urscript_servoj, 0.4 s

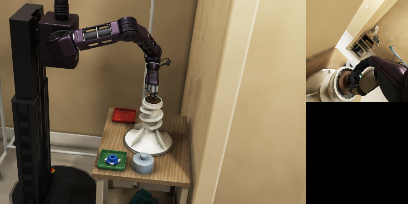R joints 113 -1 -139 85 -72 81 -24, 502 -64 280, 0 0 -100, 7 -100 0, 32, tips 12 16 104, 20 61 105, 5 61 105, -8 34 55, -18 33 50. Torso joints 726. Base. Camera 472 -1764 1208, 2 87 -50, 99 4 10
servoj([1.9775, -0.0221, -2.4320, 1.4864, -1.2560, 1.4153, -0.4233])
rq_move(152)
set_thumb([0.012, 0.016, 0.104])
set_index([0.020, 0.061, 0.105])
set_middle([0.005, 0.061, 0.105])
set_ring([-0.008, 0.034, 0.055])
set_little([-0.018, 0.033, 0.050])
set_torso([0.726])
set_base([0.000, 0.000, 0.0000])

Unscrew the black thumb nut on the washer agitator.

servoj([2.0514, 0.0906, -2.4235, 1.7985, -1.6646, 1.2180, -0.6455])
rq_move(223)
set_thumb([0.016, 0.051, 0.091])
set_index([0.018, 0.044, 0.100])
set_middle([0.004, 0.046, 0.099])
set_ring([-0.008, 0.034, 0.052])
set_little([-0.018, 0.033, 0.048])
set_torso([0.725])
set_base([0.000, 0.000, 0.0001])
